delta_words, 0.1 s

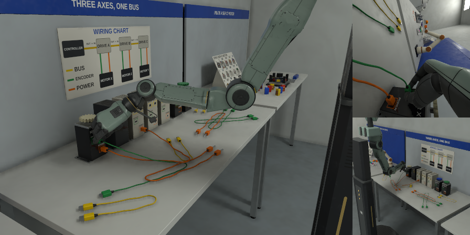R -295 423 984, -59 75 32, -52 -4 -86, 5, tips 21 39 148, 21 73 150, 8 54 76, -14 52 67. Base. Camera 521, 0 32 95, 100 0 0

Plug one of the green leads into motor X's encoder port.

R left 3 away 3 tipaway 0 close 5t502529489i505472489m500500501r500500501 B500500500
